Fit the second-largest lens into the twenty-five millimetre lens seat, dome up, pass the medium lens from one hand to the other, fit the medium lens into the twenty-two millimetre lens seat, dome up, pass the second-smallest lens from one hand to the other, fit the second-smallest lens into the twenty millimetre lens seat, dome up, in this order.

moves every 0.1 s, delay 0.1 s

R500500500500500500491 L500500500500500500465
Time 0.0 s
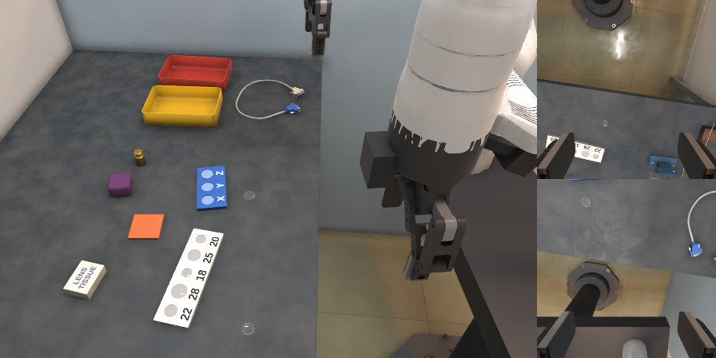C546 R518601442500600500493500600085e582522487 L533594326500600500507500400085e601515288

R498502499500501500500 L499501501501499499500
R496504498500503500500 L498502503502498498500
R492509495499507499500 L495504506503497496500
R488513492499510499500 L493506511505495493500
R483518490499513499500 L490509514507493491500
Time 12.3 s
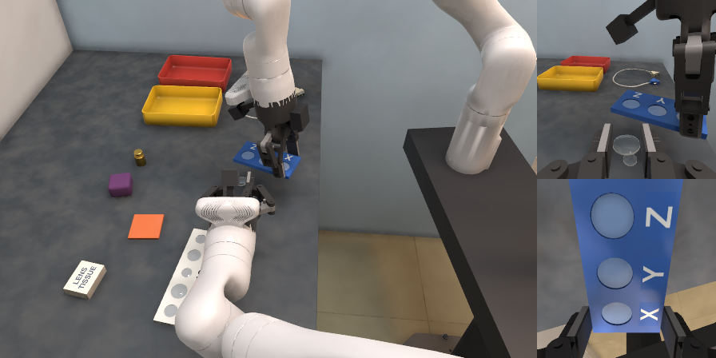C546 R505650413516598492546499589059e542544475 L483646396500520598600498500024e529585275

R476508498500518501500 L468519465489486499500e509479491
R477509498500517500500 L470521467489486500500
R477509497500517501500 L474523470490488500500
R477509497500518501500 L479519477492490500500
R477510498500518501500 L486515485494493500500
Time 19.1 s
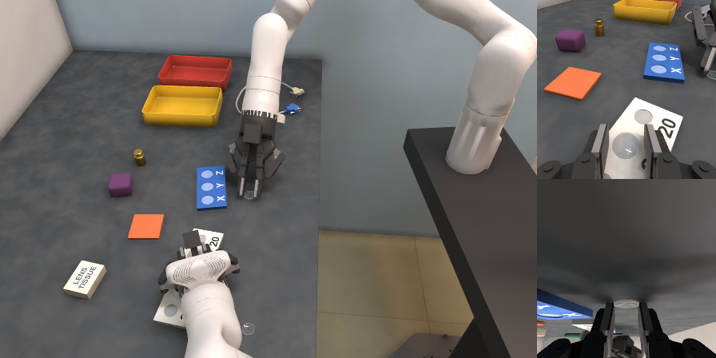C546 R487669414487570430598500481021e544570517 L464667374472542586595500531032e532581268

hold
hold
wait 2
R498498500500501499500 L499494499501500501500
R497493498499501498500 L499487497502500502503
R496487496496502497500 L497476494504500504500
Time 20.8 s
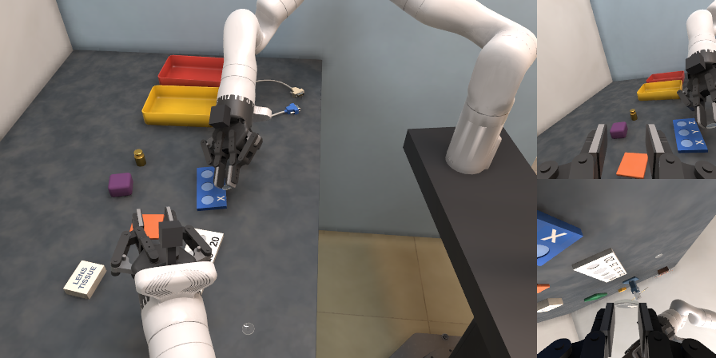C546 R477650402491544411586458471021e539584521 L455627361467503594592525531035e538585247

R486485485487507490500
R486486485487506490500 L499500501
R486486485487506490500
R485486485487507490500
R486486485487507490500
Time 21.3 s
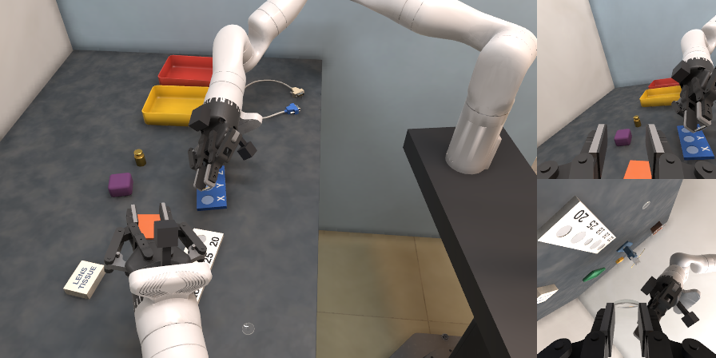C546 R469642394487524404571435474021e535597521 L454625361467500595591526532035e537587247

R485487485487507490500
R486487484487506489500
R486487484487506490500
R485487485487507490500
R485488484487507490500
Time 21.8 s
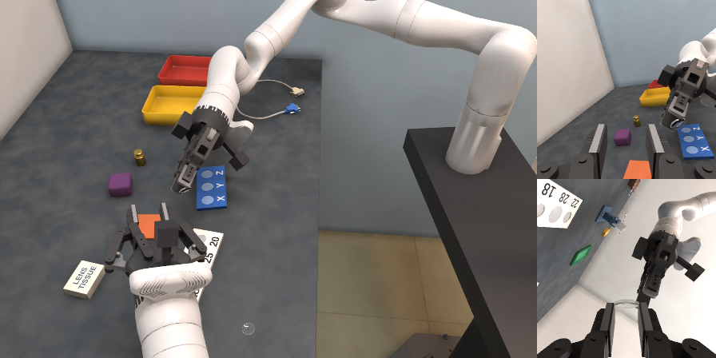C546 R461634385478505403553417484021e531610518 L454625361467500595591526532035e537587247

R486488483487507490500
R487489483487507489500
R488489484488507490500
R491491484489506491500
R492493487491505492500
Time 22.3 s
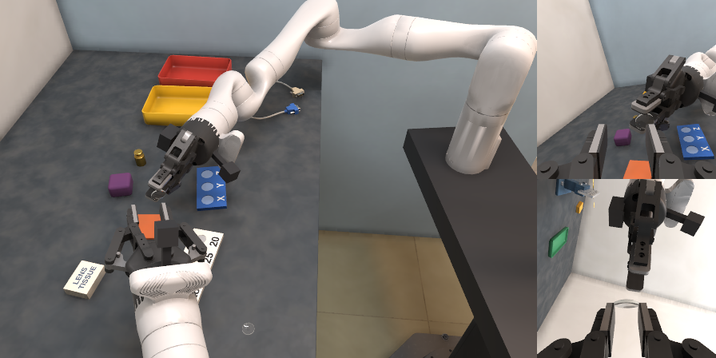C546 R453628376466488407533406500021e528629513 L454625361467500595591526532035e537587247

R495496491494504495500
R498497494496503497500
R499499497
R500499498499500500500
hold
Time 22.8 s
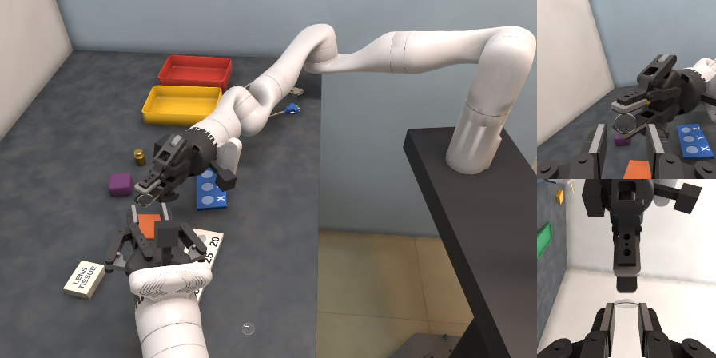C546 R451625371458482411524403508021e527641508 L454625361467500595591526532035e537587247

hold
hold
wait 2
L499500502
L498499505
L497499508500499500500
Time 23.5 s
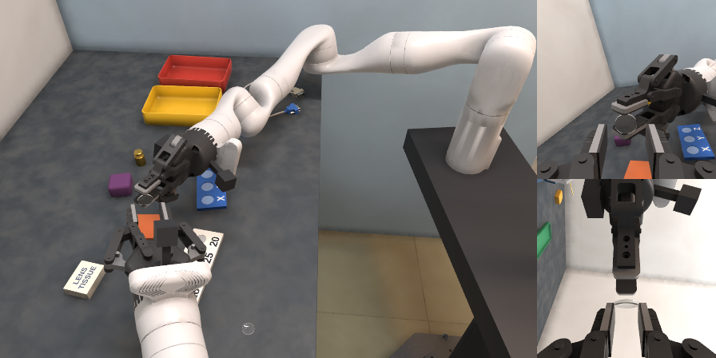C546 R451625371459482411524403508021e527642508 L454625361467500595591526532035e537587248

L497500509
L498500507
L499500504
L499500501
hold
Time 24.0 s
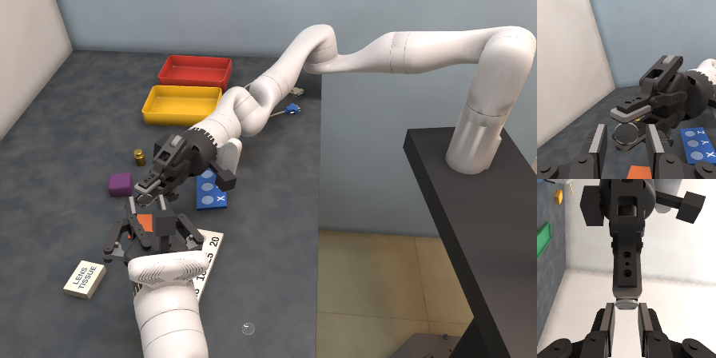C546 R451625371459482411524403508021e527642508 L453625365467500594591526532035e536587250

L500500500500500500483
hold
hold
hold
hold
hold
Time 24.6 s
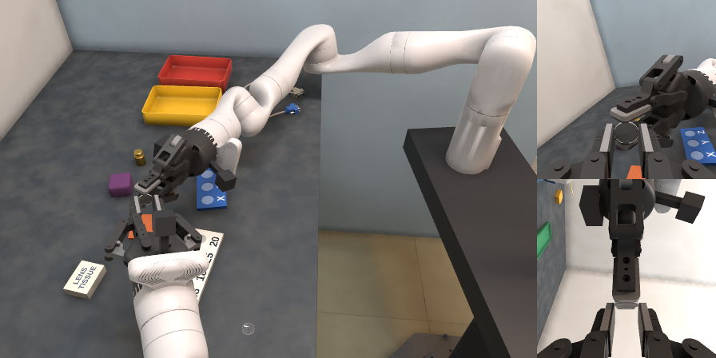C546 R450625371458482411524403508021e527642508 L452625364466500594591526533018e536587250

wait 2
L500499501500500500512
L500499500
L500500499
L500500499
L500500499
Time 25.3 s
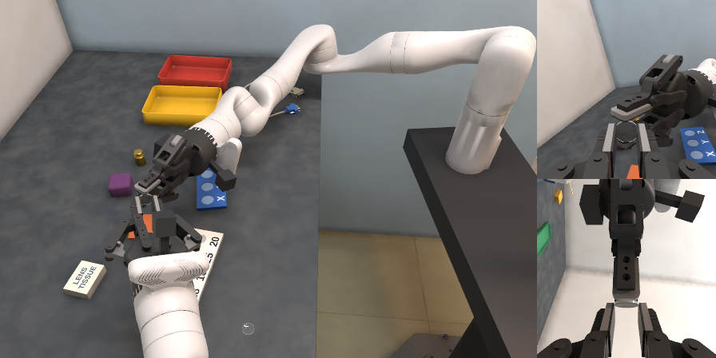C546 R451625371459482411524403509021e527642508 L453625364467500594591526532020e536587250

hold
hold
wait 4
L500500501
L500500502
L499501503
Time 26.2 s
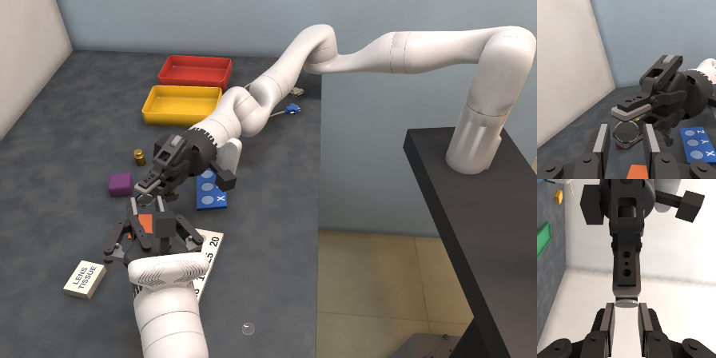C546 R451625371459482411524403508021e527642508 L453625364466500594591526532030e536587249

hold
hold
L500500500
L500500500500500500488
hold
hold
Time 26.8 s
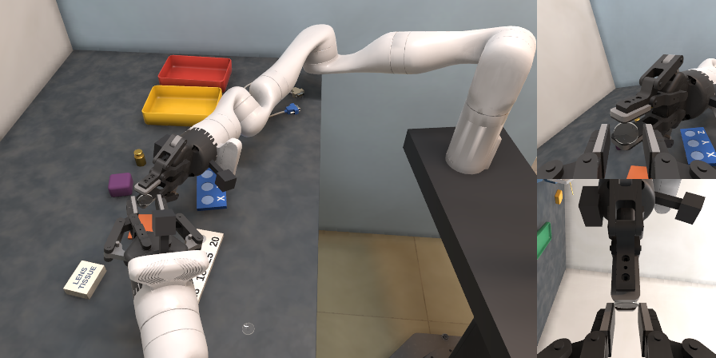C546 R451625371459482411524403508021e527642508 L452625365467500594591526532030e536588250

hold
hold
hold
L500500500500500500495
hold
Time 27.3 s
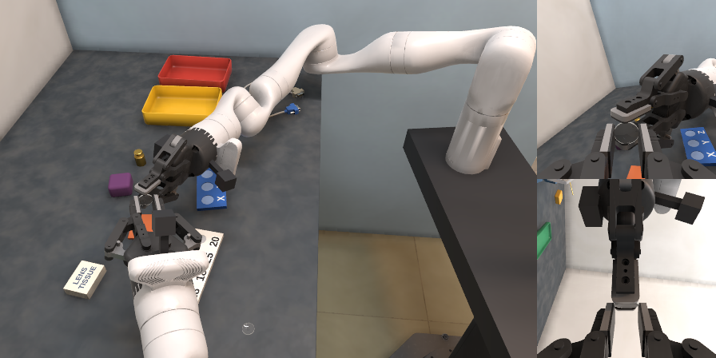C546 R451625371459482411524403508021e527642508 L452625365467500594591526532021e536588250

hold
R500500500500500500510
R500500500500500500509
hold
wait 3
R500500502 L500501499499500500500
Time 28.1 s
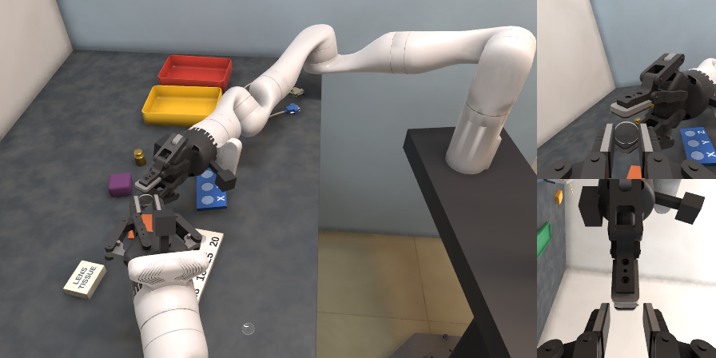C546 R451625371459482411524403508030e527641508 L452625365467500594591526532020e536588250

R499500506500500499500 L501502496498500499500
R498500510499499496500 L502504493495500497500
R498500512498498492500 L502507490491499496500
R499500513497497489503 L503509490488498495500
R500500513497497486500 L503511490485498493500
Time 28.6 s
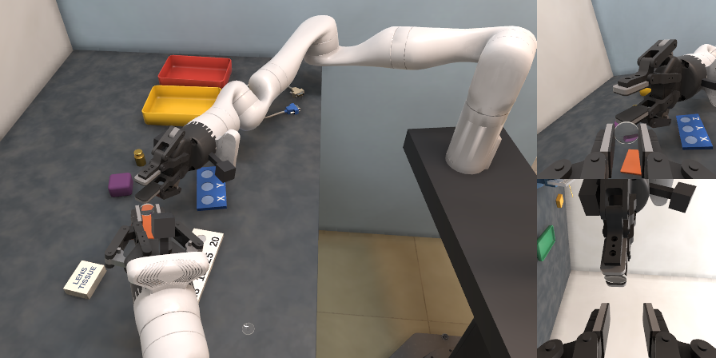C546 R450625375459484410516402511030e528637511 L453628362466511593592524531020e538582250

R500500510496496483500 L503513490483498492500
R501500508496496482500 L502514491482498492500
R501500508496496482500 L502515492482498492500
R502500508496496483500 L502514493482498492500
R502500507496496483500 L501514492482497492500
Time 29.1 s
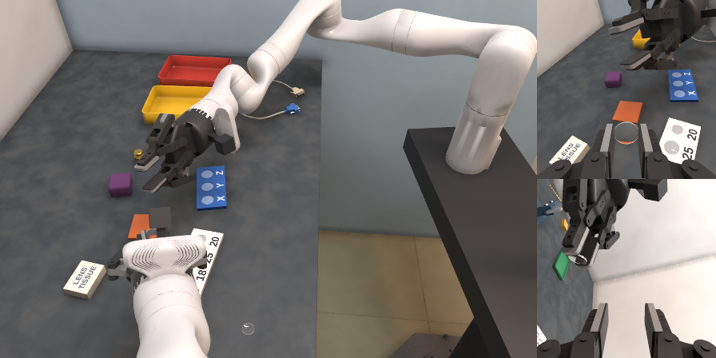C546 R450625381461490408482403518033e529621516 L455636356466544583594519528020e543561262

R502500507496496482500 L501515493482497492500
R503500507496495482500 L501515493482497492500
R503501507496495483500 L502515494482498492500
R503500507496496483500 L501515494482498492500
R504500506497496483500 L501516495482498491500
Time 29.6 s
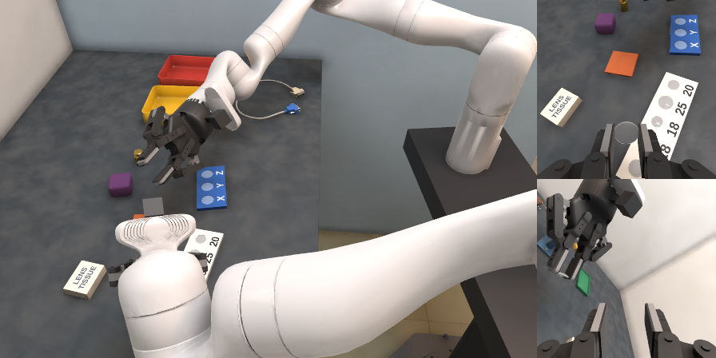C546 R452626385466496406449417522033e529605515 L455644352472573563595513528020e546551284

R504500506496496483500 L502517495482498491500
R503500507496496482500 L502517495482497492500
R504500507496495482500 L502518496482497492500
R504499506496495483500 L502517496482498492500
R504501506496496483500 L502517497482498492500
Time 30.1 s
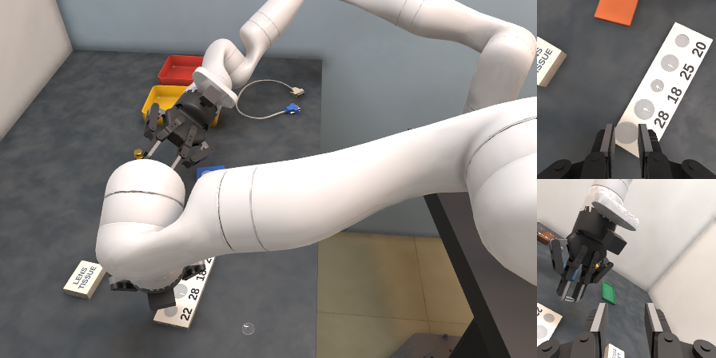C546 R454626389474500403420444522033e530592512 L456652349485594531595506530020e543557309

R504499506496496484500 L502517497483498492500
R504500506497496485500 L501517498485499492500
R503500505497497487500 L501516498487499493500
R503500503497497489500 L502514499489499494500
R503501502498498492500 L502510500491499495500
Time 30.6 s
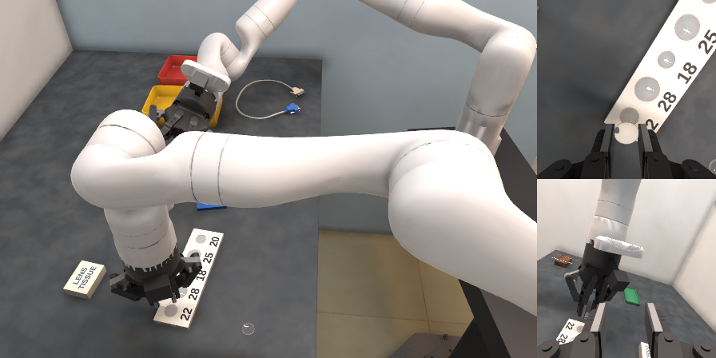C546 R456625392479500402407467519033e530588510 L456659347496600508595502532020e536573321

R502500502499499495500 L502508500494500496500
R501500501499499497500 L502506501
hold
L500503499500500500500
hold
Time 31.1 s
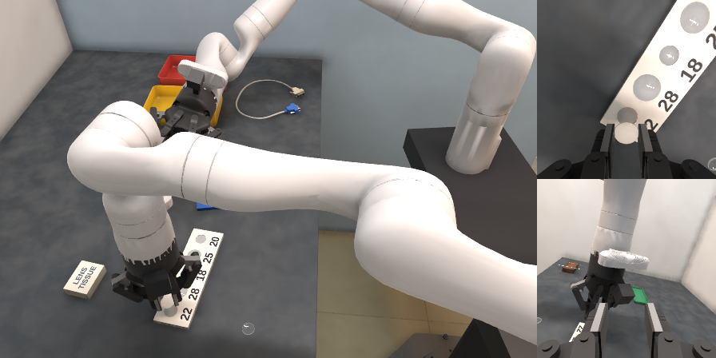C546 R457625393481500402405475518033e529587509 L457661347500600500594500533020e532587324

hold
hold
hold
hold
L500502500
L500504501
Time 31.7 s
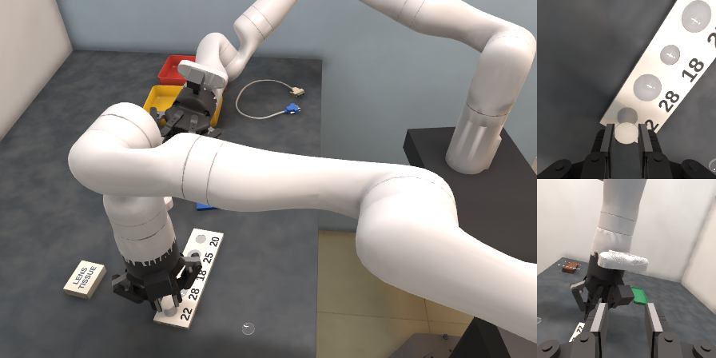C546 R457625393481500402405474518033e529587509 L457661347500600500594500533020e532586324

L501506501499500500500
L501508501
L500508501
L499508500499500500500
L500507501
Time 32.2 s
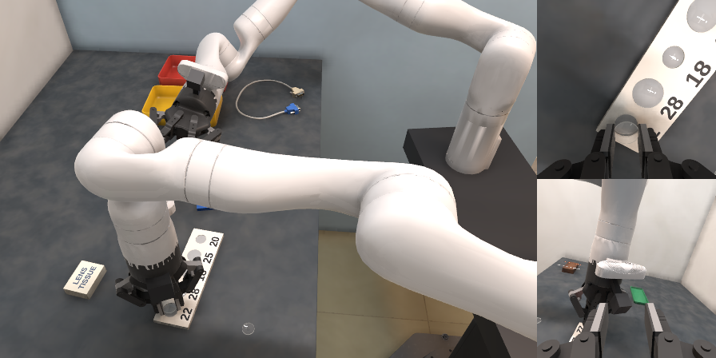C546 R457625393481500402405474518033e529587509 L457665347500600499594501533020e532587325

L500506501
hold
L500501500500500500510
L500501499500500500508
hold
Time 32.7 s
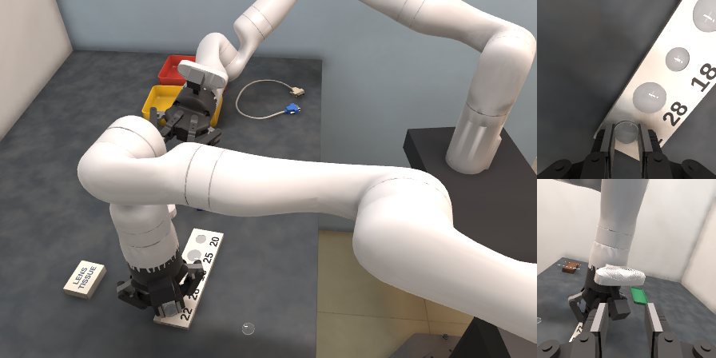C546 R457625393481500402405474518033e529587509 L457667348500600498594501533020e532588325

hold
hold
hold
hold
hold
L502496500501499501500
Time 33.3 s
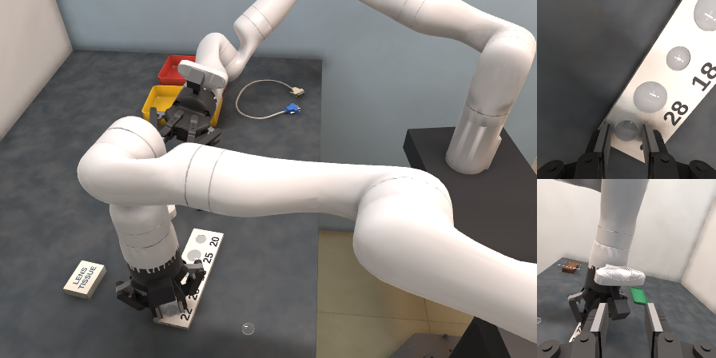C546 R457625393481500402405474518033e529587509 L457667347500600498594501533029e532588325

L505493499503499501503
L507489499505499502500
L510491498506498503500
L512490498507498503500
L513490498508498504500
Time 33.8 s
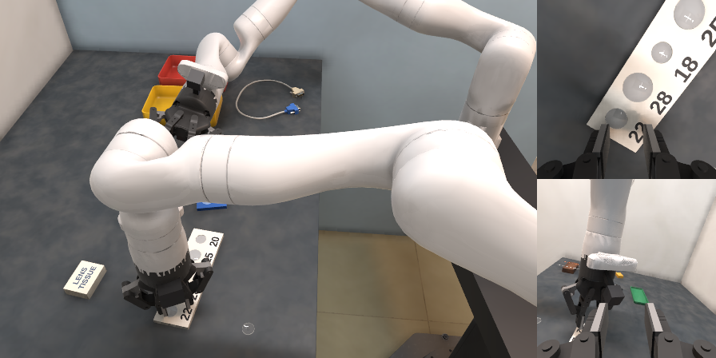C546 R457625393481500402405474518033e529587509 L461663347496600506594502535032e538572324

L514492496509497504500e521460488
L515493496510496504500e521464485
L517494496511496505500e520465479
L519495495512496505500e521466473
L521495495512496506500e520469468
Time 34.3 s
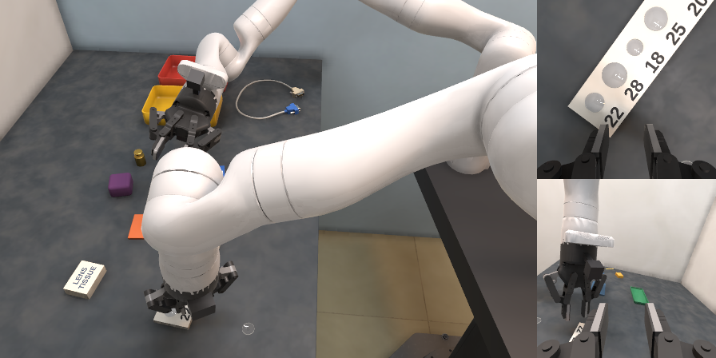C546 R457625393481500402405474518033e529587509 L469660345486596524591503542032e549551316

L523496495514496506500e519472463
L525497495515495506500e517476457
L522500494514495506500
L519500496512496506500
L517501496511497505500
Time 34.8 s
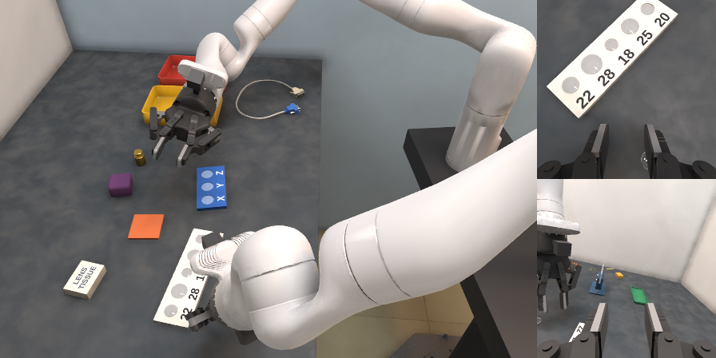C546 R457625393481500402405474518033e529587509 L481658343472585544586503550032e559537295

L515502497511497504500
L513505497510497504500
L512505498509498504500
L509504497508498503500
L506503497506498502500
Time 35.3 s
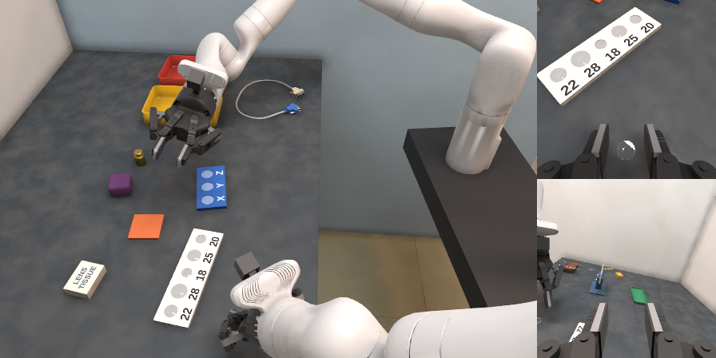C546 R457625393481500402405474518033e529587509 L489660341462574556583501555032e559540267

L503502499504499501500
L501500501502500501500
hold
hold
hold
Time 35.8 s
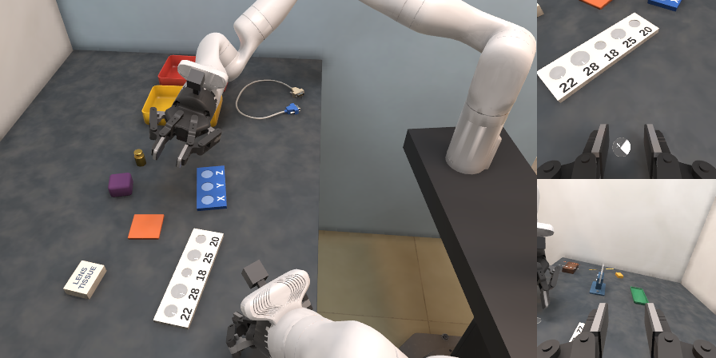C546 R457625393481500402405474518033e529587509 L490661341460571559583500556032e558548253

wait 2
L499503500
L499505499
L499508498
L498510499
L498512499
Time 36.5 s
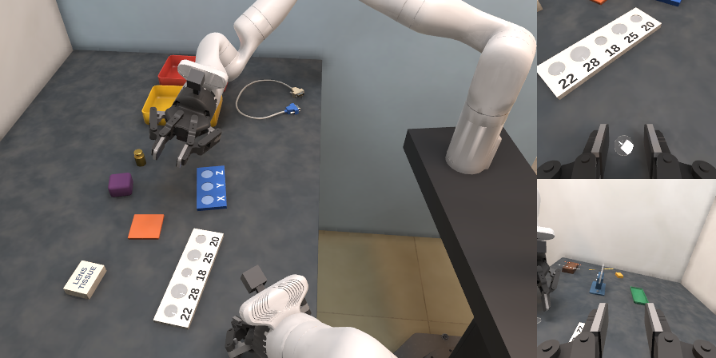C546 R457625393481500402405474518033e529587509 L490664340460571559583500556032e556552251

L499511498
L499509498
L500506501
L500504501
hold
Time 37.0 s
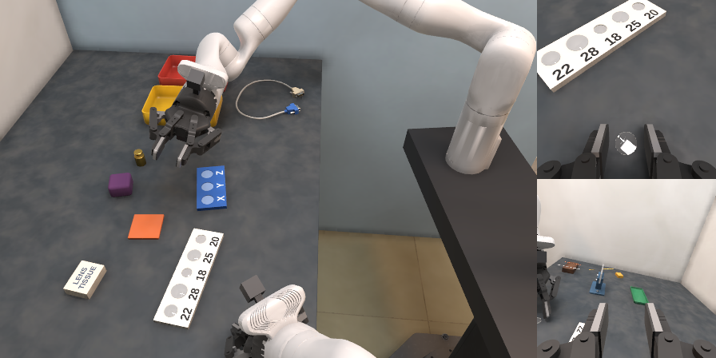C546 R457625393481500402405474518033e529587509 L489669340460571559583500556032e554557247

hold
hold
L500501500500500500484
hold
hold
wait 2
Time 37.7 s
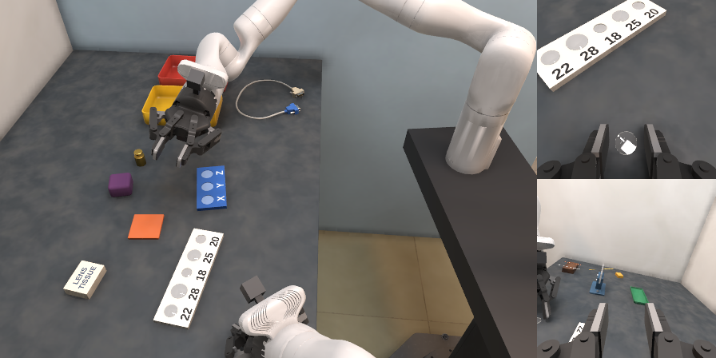C546 R457625393481500402405474518033e529587509 L489669340460570559583500556032e553558246

hold
L500501500
hold
L500501500500500500495
hold
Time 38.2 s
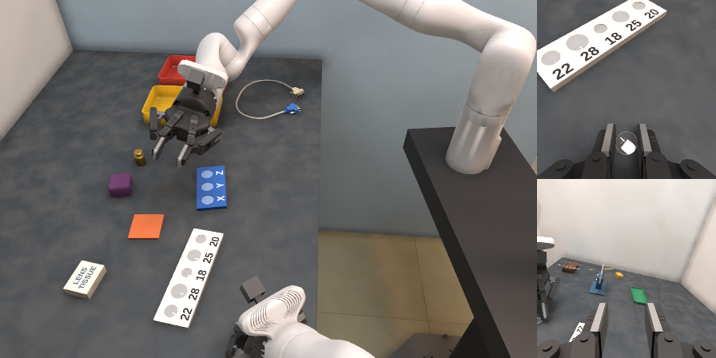C546 R457625393481500402405474518033e529587509 L489669340460570559583500556019e553558246

hold
R499500495 L499497501501500499500
R497500489 L498493502502499498500
R497500482 L496486504505498497500
R496500481 L494482505508498496500e505489508
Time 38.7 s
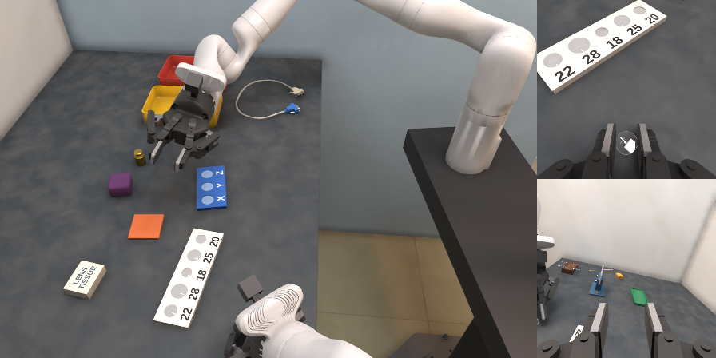C546 R456625388481500402405474518033e528588506 L489666341461569561582495557019e554555248

R496500483 L491480506512497494500e503492506
R497500487 L490479509514496493500
R498500493 L488480509515496493500
L487482510516496492500
L486483510516495492500
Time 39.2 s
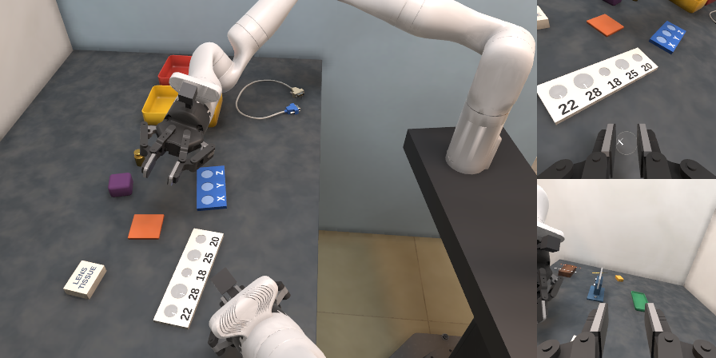C546 R455625382482500402405474518033e525589502 L483656345464558573576473559019e555554250

L486483511516495492500
L486483512516496492500
R500500500 L486484512516496493500
L485484512516495493500
L485485512516495492500
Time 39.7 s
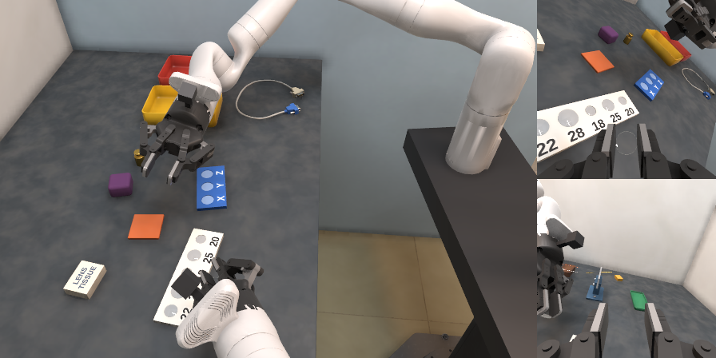C546 R454625383481500402405474518033e525589503 L476646351464539585565445552019e550563245

L485485512516495492500
L485485513516495492500
L484485513516495492500
L484485512516495493500
L485485513516495493500
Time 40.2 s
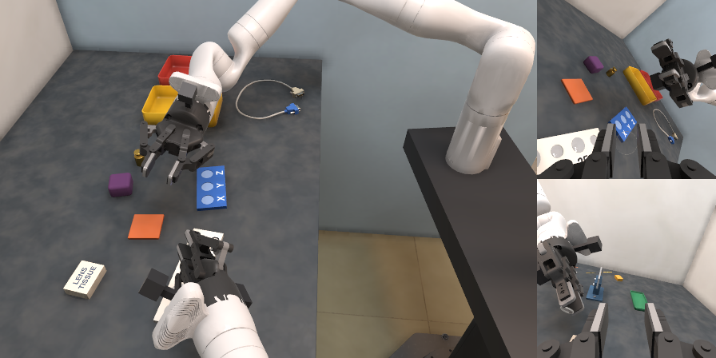C546 R454625383481500402405474518033e525588503 L467638358460517590551422537019e545576242

L485486513516495492500
L485487514516495492500
L485487514516495492500
L485487515516495493500
L486488514515495493500
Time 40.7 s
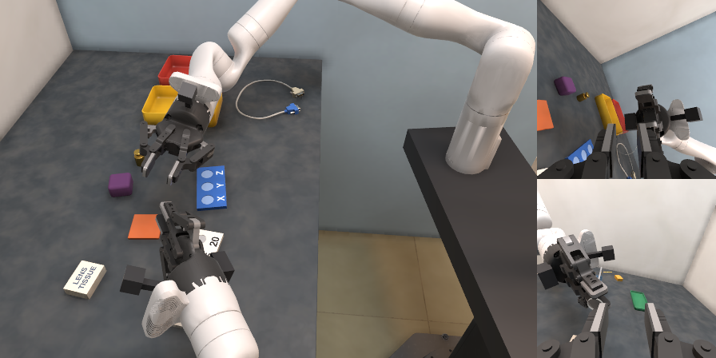C546 R454625383481500402405474518033e525588503 L458630365453496588536408515019e539592241

L489490514514496493500
L491491512512496494500
L494495509508497496500
L497497506505498498500
hold
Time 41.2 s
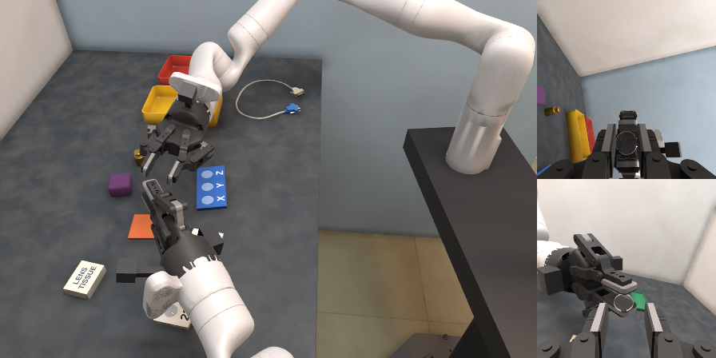C546 R454625383481500402405474518033e525589503 L453626372446482582525403496019e534607246

L500499501501500500500
L500500500
hold
hold
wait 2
R500500498
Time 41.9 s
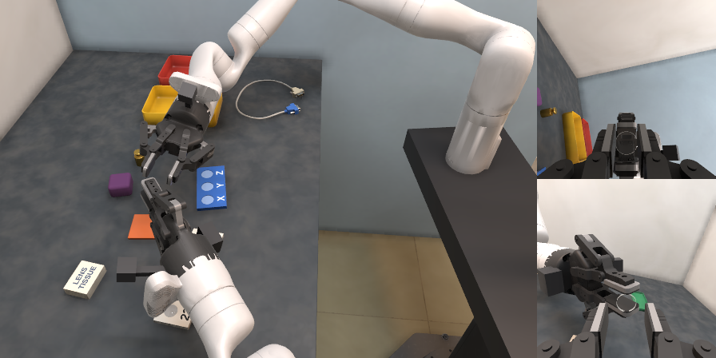C546 R454625383481500402405474518033e525589503 L453626372446482582525403495019e533607246

R499500496
R499500493
R498500491
R499500492
R499500494
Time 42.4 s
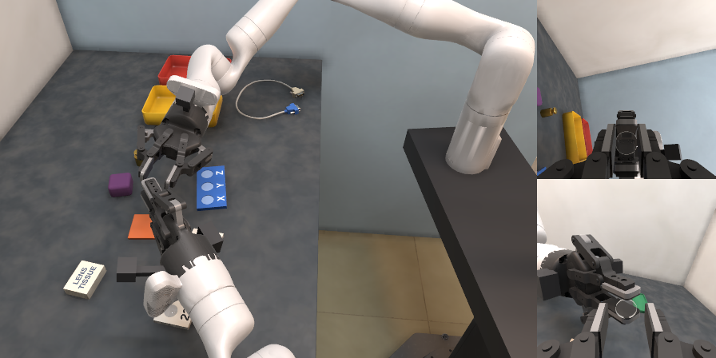C546 R454625379481500402405474518033e524589501 L453626372446482582525403495019e533607246

hold
R499500498
hold
R500500499
R500500500501501500483
